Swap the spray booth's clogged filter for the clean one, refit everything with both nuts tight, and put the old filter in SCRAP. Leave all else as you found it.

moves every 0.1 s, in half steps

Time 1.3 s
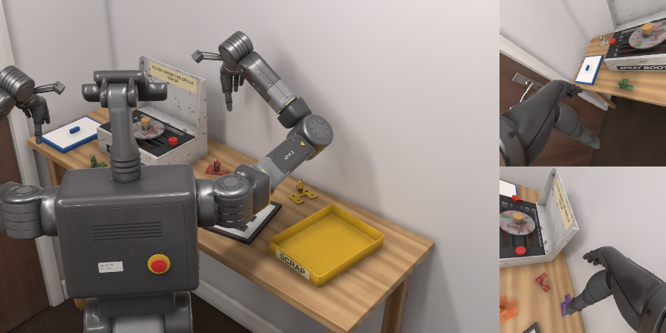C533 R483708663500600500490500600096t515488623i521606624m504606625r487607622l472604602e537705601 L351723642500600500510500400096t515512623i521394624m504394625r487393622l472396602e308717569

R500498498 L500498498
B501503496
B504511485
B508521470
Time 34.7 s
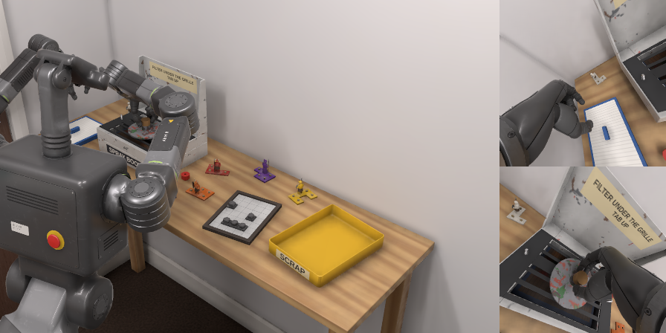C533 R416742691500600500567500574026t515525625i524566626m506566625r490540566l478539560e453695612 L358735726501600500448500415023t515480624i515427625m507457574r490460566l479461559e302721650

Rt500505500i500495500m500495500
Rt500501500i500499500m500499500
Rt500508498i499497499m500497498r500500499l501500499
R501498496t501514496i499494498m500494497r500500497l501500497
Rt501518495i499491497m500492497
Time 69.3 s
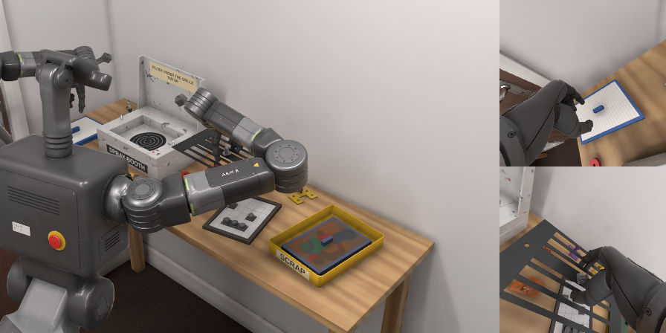C533 R483733628500600500567500574053t516512625i524580625m506580625r490543556l478541551e519696551 L353744718500600499578500437023t515479624i515426626m506457574r490460566l479461559e314682651

L455550532502508500500
L477548517502504500500
L493534502
L501514496
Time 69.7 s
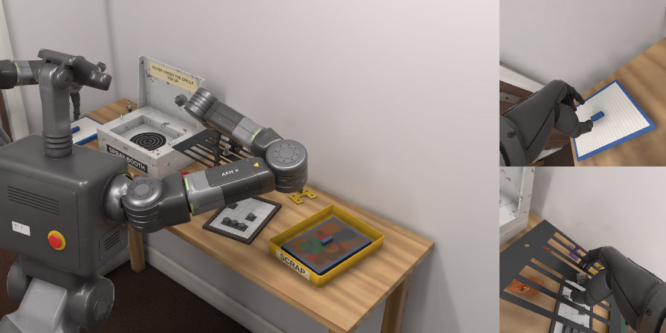C533 R483734629500600500567500574053t516512625i524580625m506580625r490543556l478541551e519696551 L349753721500600500576500435023t515479624i515426626m506457574r490460566l479461559e310688652

L501504496
hold
hold
L500496498
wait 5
L500496498
hold
hold
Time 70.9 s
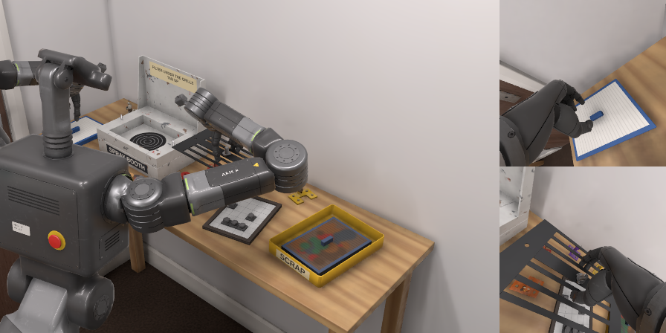C533 R483733628500600500567500574053t516512625i524580625m506580625r490543556l478541551e519696551 L349753721500600500576500435023t515479624i515426626m506457574r490460566l479461559e310688652

hold
L503516497t500496500i500507499
L505534495500502500500
L505542495t500496500i500506500
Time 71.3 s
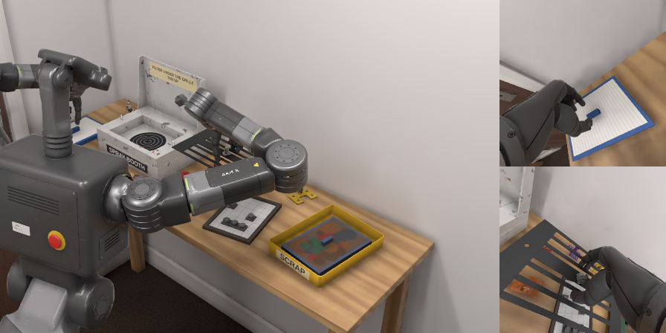C533 R483733628500600500567500574053t516512625i524580625m506580625r490543556l478541551e519696551 L350758721500600500575500434017t515476624i515432625m506457574r490460566l479461559e311690652

L502540499t500497500i500504500e500530506
L500534498t500497500i500504500
L499528498t500497500i500505500
L499514498t500496500i500504500
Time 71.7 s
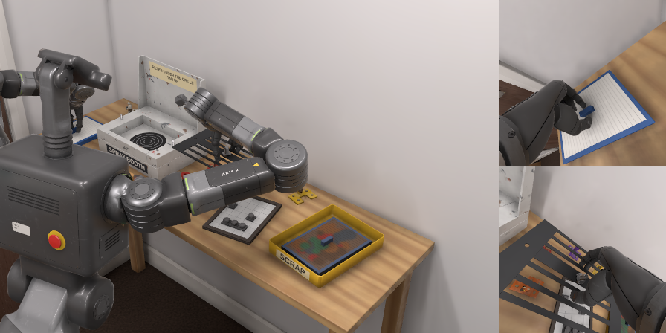C533 R483733629500600500567500574053t516512625i524580625m506580625r490543556l478541551e519696551 L350765721500600500575500434011t515472624i515437625m506457574r490460566l479461559e311695654

Lt500496500i500505500
Lt500496500i501505500
Lt500496500i501505500
Lt500496500i501505500
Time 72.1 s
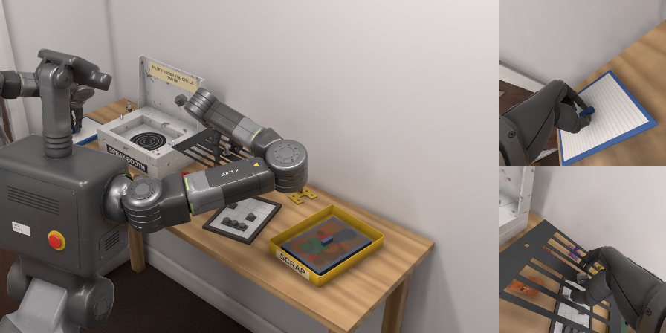C533 R483733628500600500567500574053t516512625i524580625m506580625r490543556l478541551e519696551 L350765721500600500575500434003t515468624i516442626m506457574r490460566l479461559e311695654

Lt500496500i500505500
Lt500498499i500503499
Lt501494498i501507497m500500499r500500498l500500499
L500498498t501489497i502510496m500500497r500500497l501500497
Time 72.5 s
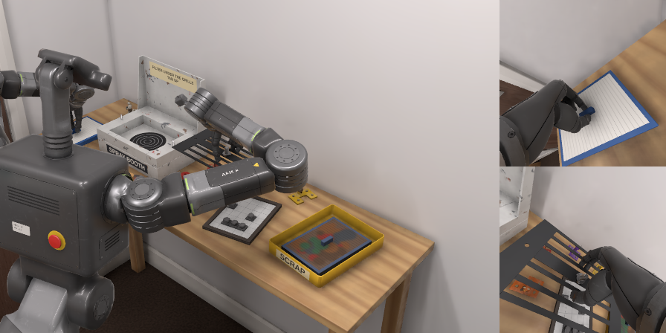C533 R483733628500600500567500574053t516512625i524580625m506580625r490543556l478541551e519696551 L350765721500600500575500434002t515467624i516444625m506457573r490460565l479461559e311695654

Lt501489496i502510496r500500497
L500494498t501488496i502511496m500500497r500500497l501499497
L500482498t501489497m500500497r500500497
L500466498m500500497r500500497l500500498
